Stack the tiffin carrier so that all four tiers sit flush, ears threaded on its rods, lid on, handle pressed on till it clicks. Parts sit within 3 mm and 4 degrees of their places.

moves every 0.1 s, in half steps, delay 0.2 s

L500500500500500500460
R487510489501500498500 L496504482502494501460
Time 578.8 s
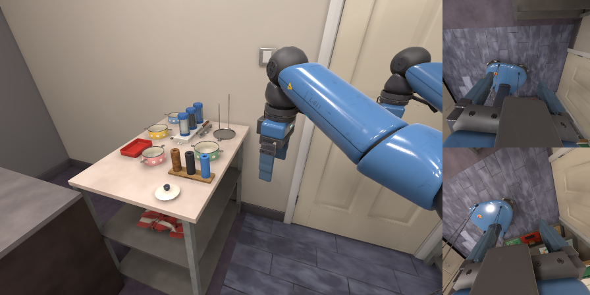C530 R614580389500600500554500584094e641546318 L527576355500600500554500584094e559533283

R467526474499500496500 L490512454503486503460
R452544454498500495500 L482520428502478505500
R446556441499500496500 L478522410504472506460
R456566432 L476524403504470506460
R474572428 L477526401504468508469
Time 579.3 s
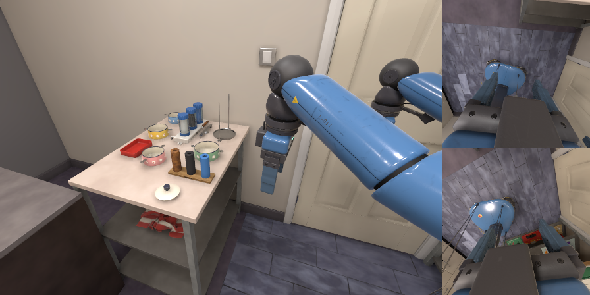C530 R605589380504600499554498584094e646545315 L524580341496600503540499592061e562540271

R496574425501500504500 L476526403503468510500
R515576425500500506500 L476526403501470509500
R527574427500500506500 L476526403502470507500
R536572428 L477526401502470507500
R538570428501500504500 L479524408501472509500
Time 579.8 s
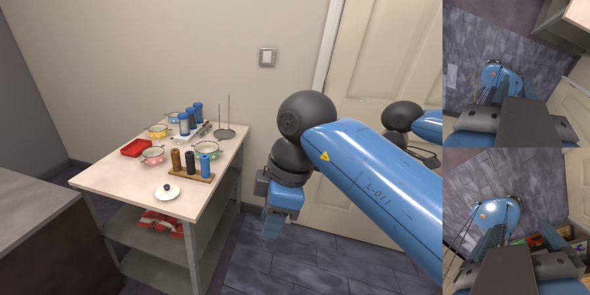C530 R604609360502600500554499584094e662540306 L517587314488599504511497599030e570546249

R539568429 L480522417501474509500
R537560437 L485516444500482506500
R531550447 L495506479
R520532467
R508512488
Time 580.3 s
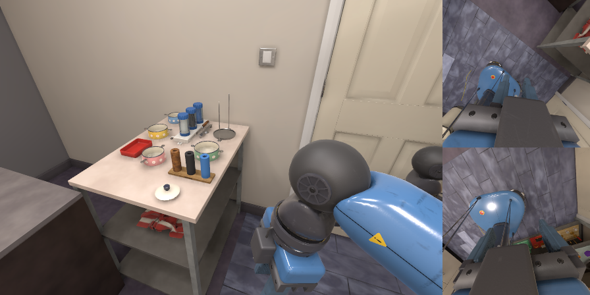C530 R615627341500600500554500584094e678534308 L513592296482598502492496600030e579547238

hold
hold
hold
R500500500 L501500498
hold
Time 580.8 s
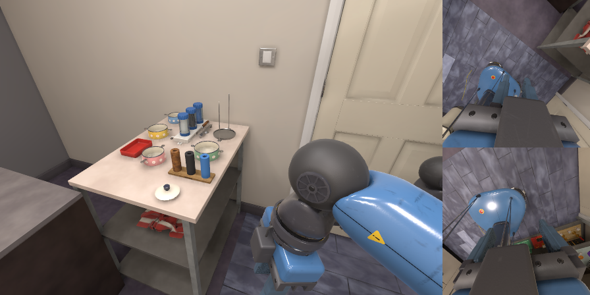C530 R616628340500600500554500584094e680533309 L513592296482598502492497600030e578547239

B502499499
B505497497
B509496494
B512494492
B515492490
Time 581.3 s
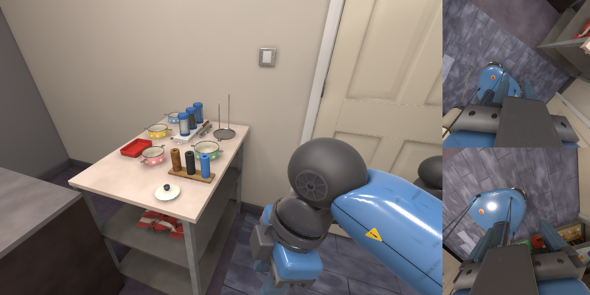C530 R615628342500600500555500584094e678533310 L512592299482598502493497600030e577547241

B518491488
B521490486
B523488484
B526486482
B529485480
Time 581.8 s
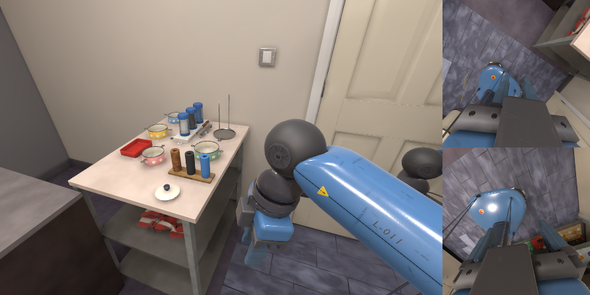C530 R613628352500600500559500581094e674533318 L508592315482598503498497600030e570547253

B531484479
B533482478
B536481476
B538480474
B539479473
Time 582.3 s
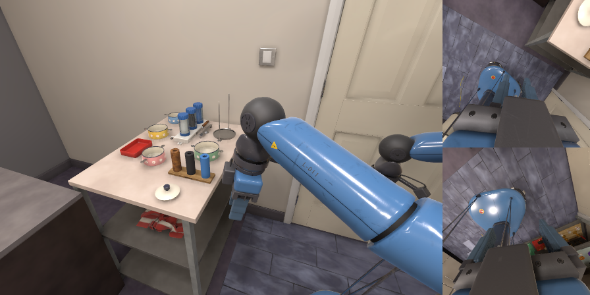C530 R610628371500600500565500576094e668533331 L502592342483598504507497600030e559547276

B540479473
B541478472
B543477470
B544476470
B544476470
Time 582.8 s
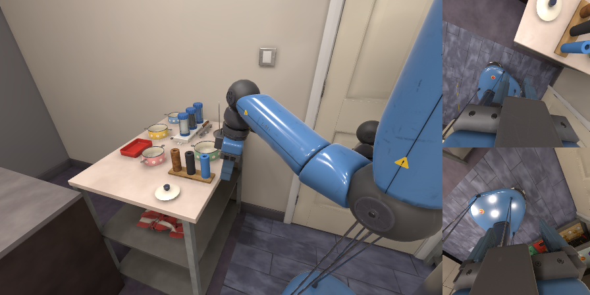C530 R608628395500600500573500568094e662533348 L498592378483598506518497598030e547547306

B544476470
B545477469
B545477469
B544477470
B543476471
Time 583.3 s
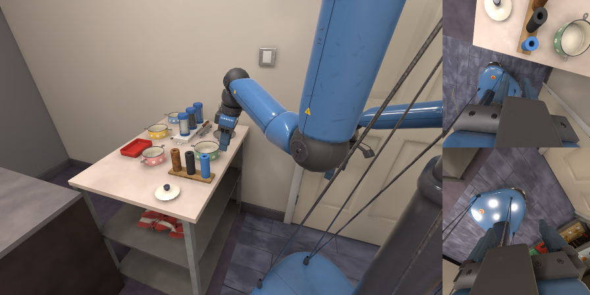C530 R610629421500600500581500559094e658533368 L498592417484598508529497596030e538547340

B543477471
B542478471
B540479472
B539479473
B537480475
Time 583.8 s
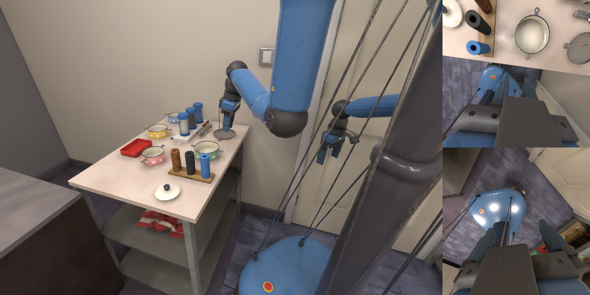C530 R614629445500600500587500549094e656533388 L503592454485598510540497592030e534547372

B535481476
B533483477
B532484479
B529485481
B526486482
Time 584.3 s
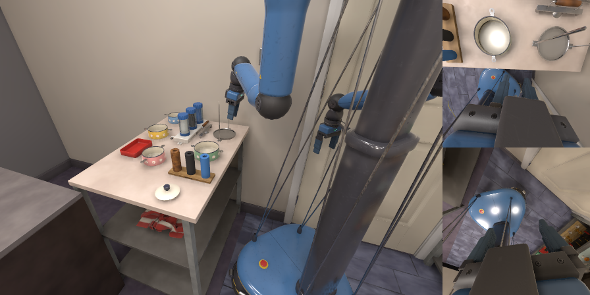C530 R620629465500600500591500541094e656533403 L509592484486598511548497588030e533547399

B523488484
B521490486
B518491488
B514492490
B511494492
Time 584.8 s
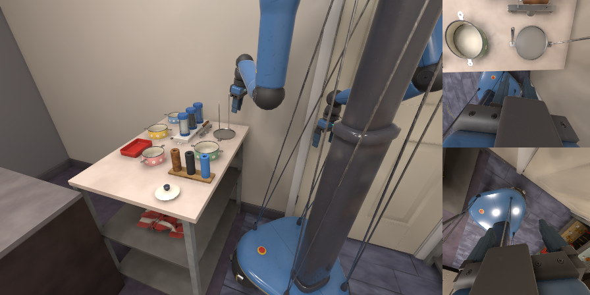C530 R624629477500600500593500536094e657533414 L515592502487598512553497585030e534547417

B508496495
B505498497
hold
hold
hold
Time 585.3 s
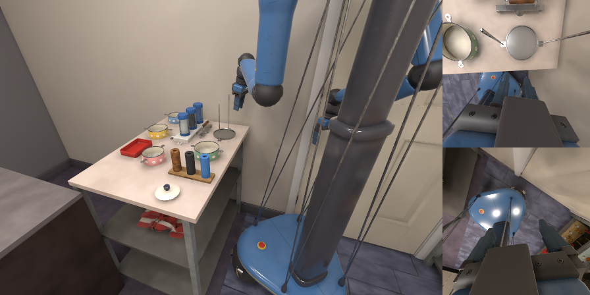C530 R626629481500600500594500534094e657533417 L517592508487598512555497584030e534547422

hold
hold
L498502499
L481514481500494500500
L463526462500486500500
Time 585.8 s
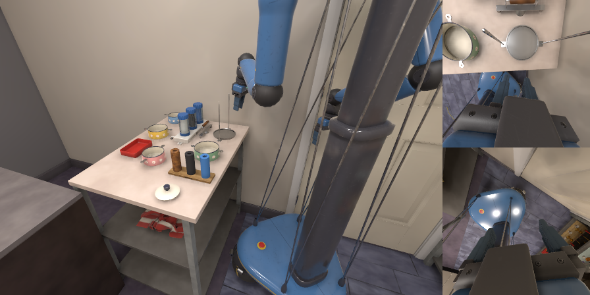C530 R625629480500600500594500534094e657533417 L517592508487598512555497584030e534547422

L449536446503480499500
L439542437503478499500
L433544437502478501500
L431544442502480501500
L427546449502480501500
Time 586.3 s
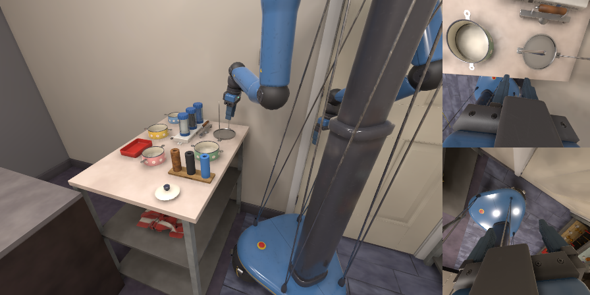C530 R625628480500600500594500534094e657533417 L502602493486598511539495592030e538546412

L424548457502478501500
L428544469500476500500
L441538480500476500500
L461534491500484500500
L479530499499492502500
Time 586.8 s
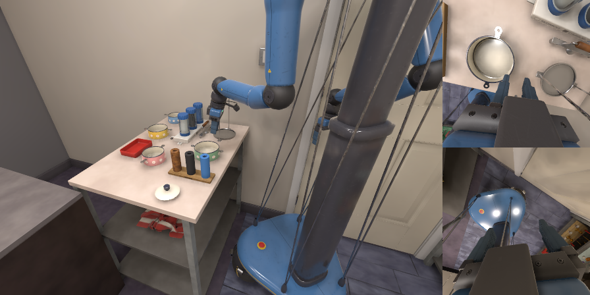C530 R625628480500600500594500534094e657533417 L484615483485598509518494598030e541546414

L493520502
L497510501
hold
hold
L500500500
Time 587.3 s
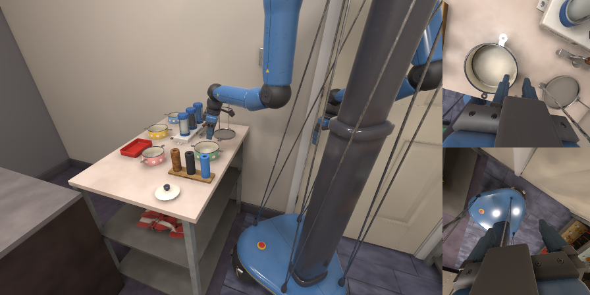C530 R626629480500600500594500534094e657533417 L481620482484598508515494599030e540547416

hold
L500504500
L497518503
L494534506502498501500
L492546506
L490552505
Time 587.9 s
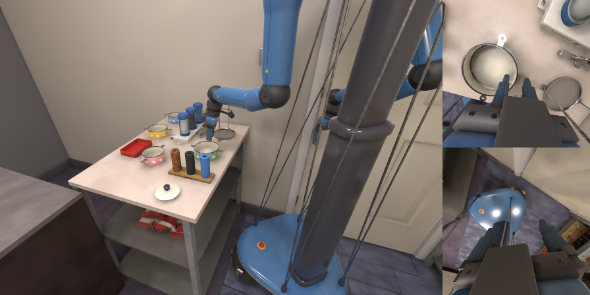C530 R626629480500600500594500534094e657533417 L480624483483598509514494599030e539547418

L492542504
L495528502
L497516501
L500506500
hold
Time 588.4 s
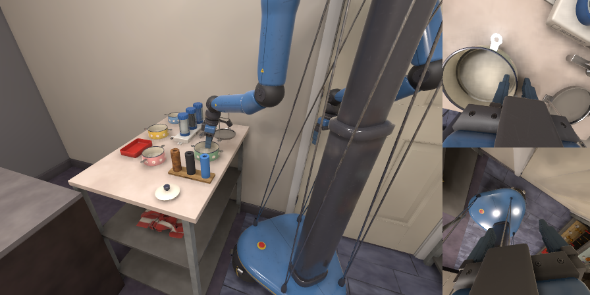C530 R625628480500600500594500534094e657533417 L478634484483598509514493599030e536547421

L500500500
hold
L500500500
L500500500500500500470
hold
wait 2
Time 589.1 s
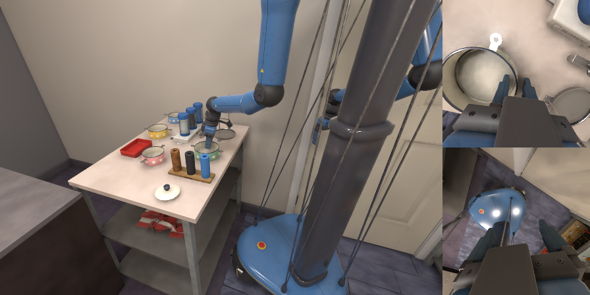C530 R625629480500600500594500534094e657533417 L478634484483598509514493599030e536547422

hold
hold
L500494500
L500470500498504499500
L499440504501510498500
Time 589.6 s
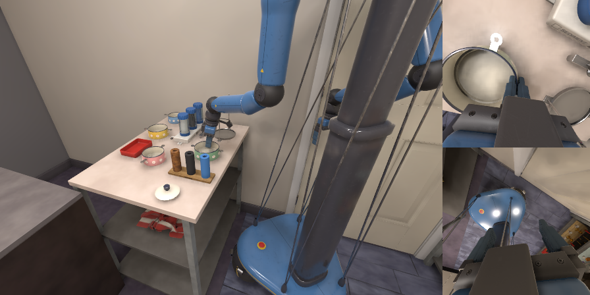C530 R625629480500600500594500534094e657533417 L478634484483598509514493599007e536547421

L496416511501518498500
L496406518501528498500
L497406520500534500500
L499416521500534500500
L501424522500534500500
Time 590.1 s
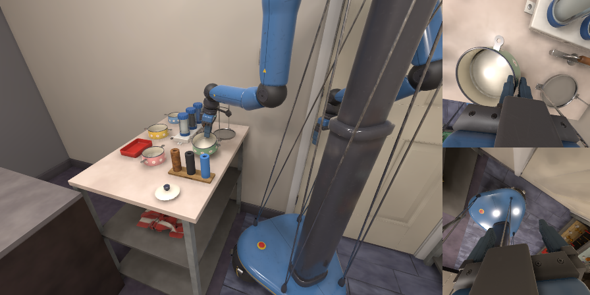C530 R626628480500600500594500534094e657533417 L478614487486598513531492595010e538547420

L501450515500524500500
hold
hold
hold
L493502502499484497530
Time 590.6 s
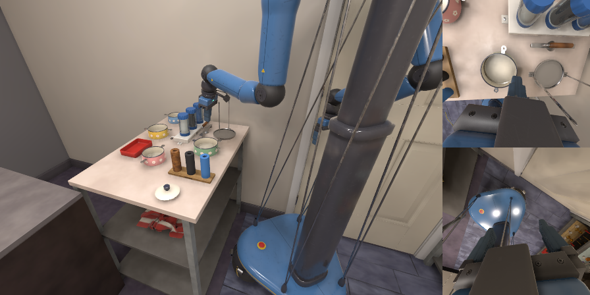C530 R625629480500600500594500534094e657533417 L478601491489598515550492586000e536547421

L489506502498468495500
L490510503498464495500
L495514502499462496500
L497514503499462497500
L501514503499462497500
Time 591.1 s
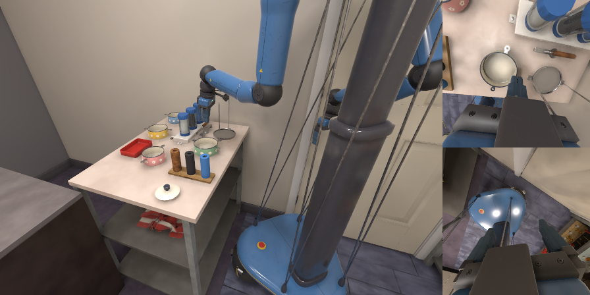C530 R625629480500600500594500534094e657533417 L476603491489599512529492595015e534547424

L505520504499464497500
L507530505499470496500
L511538506499494496500
L513542506497520497500
L507542505499524497500
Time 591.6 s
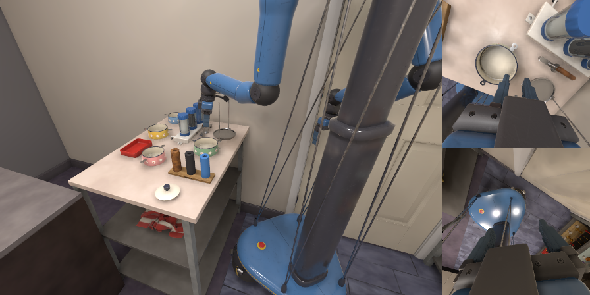C530 R626629480500600500594500534094e657533417 L477609492490599507498493600030e533547426

L503536503501516498500
L502524501500508500500
L500512500500504500500
L500504500
hold
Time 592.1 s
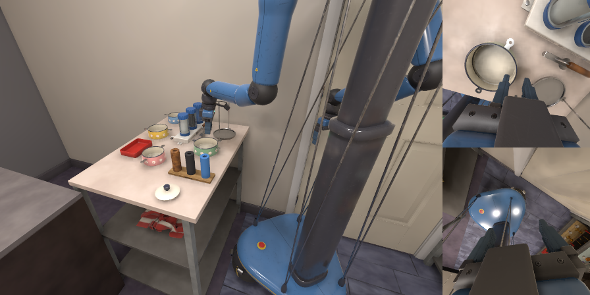C530 R625628480500600500594500534094e657533417 L478619493492599507512494599030e531547427

L500500500
hold
L500504500
L499518502500502500500
L499536502500504500500
L497550503500504500500
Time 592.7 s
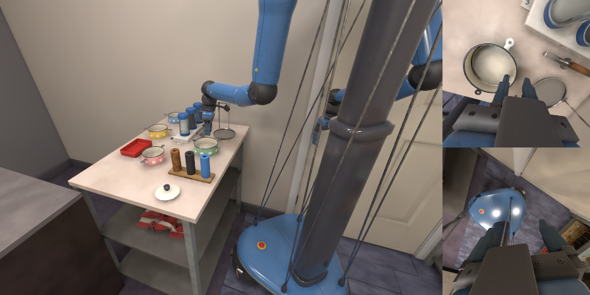C530 R625629480500600500594500534094e657533417 L478621493493599507513494599030e531547427

L494554504
L497544503
L499528502
L499516502
L500508500
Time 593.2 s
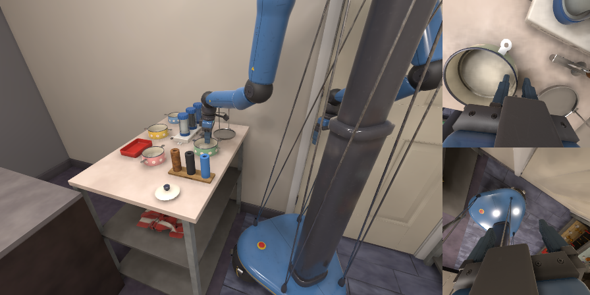C530 R625628480500600500594500534094e657533417 L478633494493599507515494599030e528547431

hold
hold
hold
L500500500500500500470
hold
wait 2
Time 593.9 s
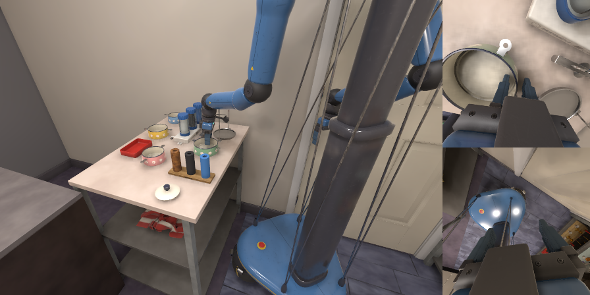C530 R625629480500600500594500534094e657533417 L478634494493599508515494599030e528546431

hold
hold
hold
hold
L497482501499502502500
L494454504499504502500
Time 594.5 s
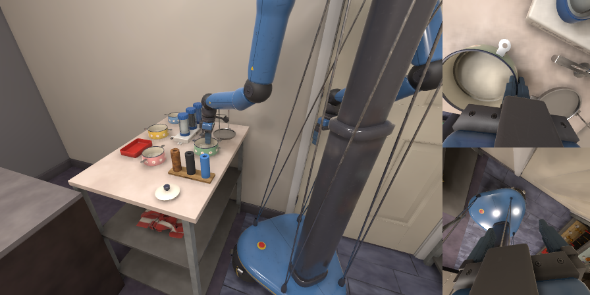C530 R625628480500600500594500534094e657533417 L478634494493599508515493599007e528546431

L487428508500508500500
L478410514500514500500
L474402519500518500500
L476402526502522501500
L483404530500528500500
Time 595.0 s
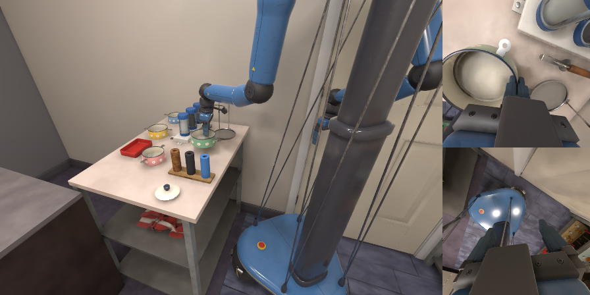C530 R625628480500600500594500534094e657533417 L474617497492599509524493597007e528547431

L492408535499532502500
L504416537499536502500
L514426539497536501500
L522434539498536499500
L526438541498534499500
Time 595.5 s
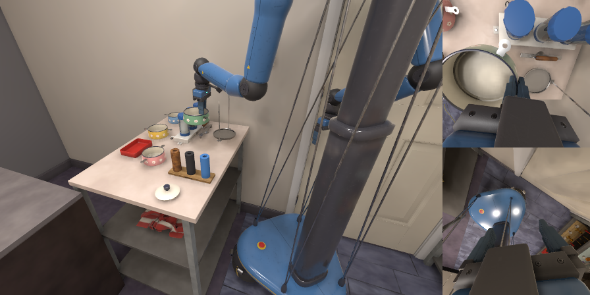C530 R625629480500600500594500534094e657533417 L472592506494599511551493586007e523545438

L532444543499534502500
L538452543499536502500
L543456540500536500500
L548462538499536502500
L551470535499534502500
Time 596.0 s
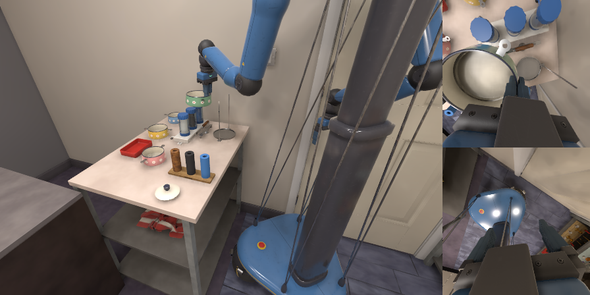C530 R625628480500600500594500534094e657533417 L481577517498599511577495564007e521543446

L557480532501534503500
L562488528503536503500
L567496521503536503500
L571502510502534501500
L574510500499534497500
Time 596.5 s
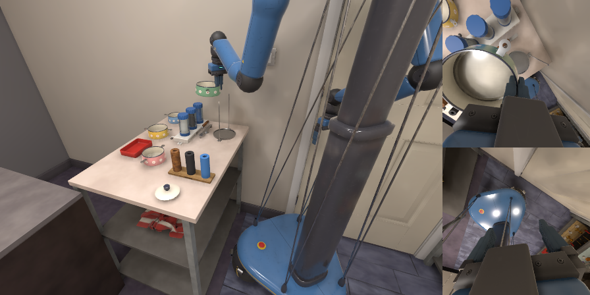C530 R625629480500600500594500534094e657533417 L496571526499599513594496534007e525543449

L568520494495530496500
L556530490493524495500
L537534492495516496500
L516534497
L504528499500502500500
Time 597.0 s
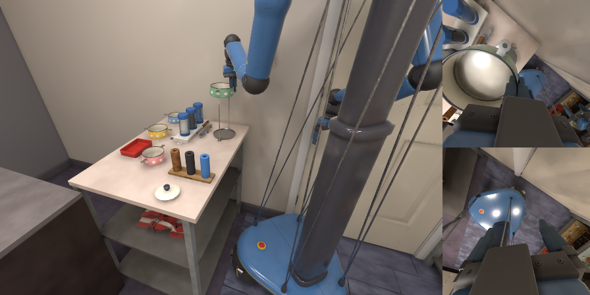C530 R626629480500600500594500534094e657533417 L514576526505599510600494507007e529544446

L501516498
L501506498
L500502500
hold
hold
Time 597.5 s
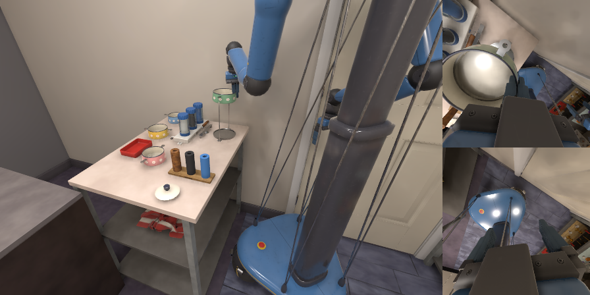C530 R625628480500600500594500534094e657533417 L515582525506599509600493505007e529544445

hold
L498500499
L497504501499502497500
L499508502
L499508502
L500510500
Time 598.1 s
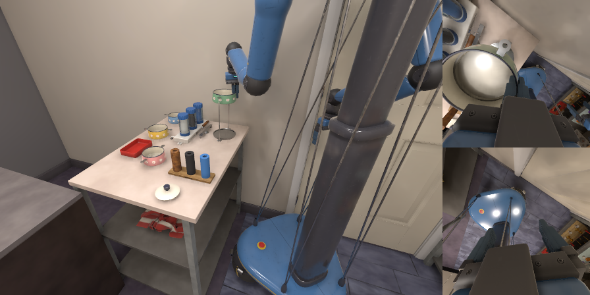C530 R625629480500600500594500534094e657533417 L515583526507599509600492504007e529544445

L500510500
L500508500
L501508498
L501510498
L500510500
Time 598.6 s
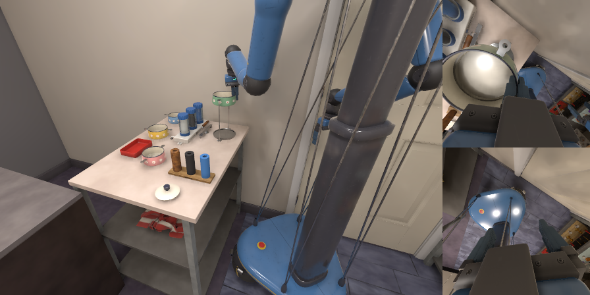C530 R625629480500600500594500534094e657533417 L515586526508599509600492504007e529544445

L500510500
L500508500
L500506500
hold
hold
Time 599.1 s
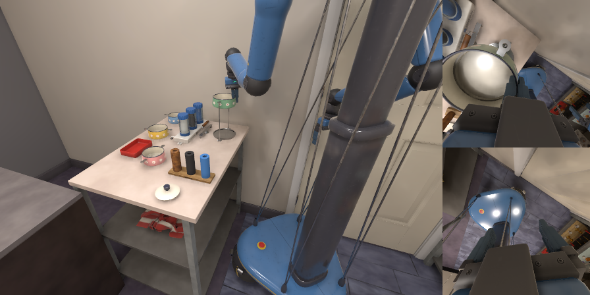C530 R625629480500600500594500534094e657533417 L515589526508599509600492504007e529544444

hold
L500522500
L500546500
L501568498500502500500
L498580499
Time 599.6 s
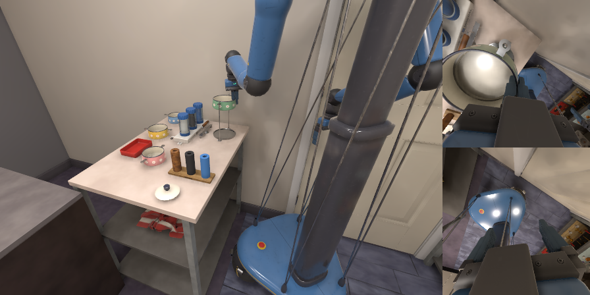C530 R625629480500600500594500534094e657533417 L515594526508599508600492504007e529545444

L498586499
L500588500
L500588500
L500582500
L500568500
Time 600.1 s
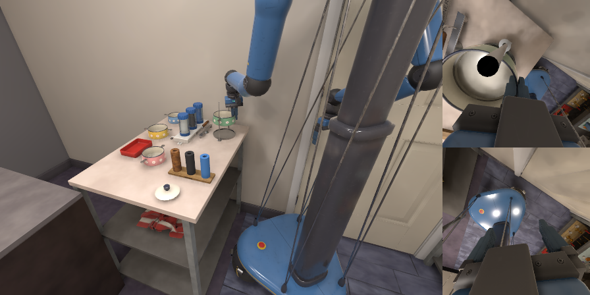C530 R625628480500600500594500534094e657533417 L515619526508599508600492503007e529544445

L501552498
L500534500
L500518500
L500510500
L500506500
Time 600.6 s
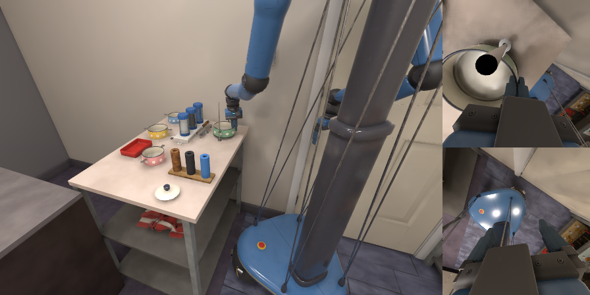C530 R625629480500600500594500534094e657533417 L515632526508599508600492503007e528543449

L500504500
hold
hold
R500500500500500500460 L498502499500500500523
R500500500500500500460
R500500500500500500460
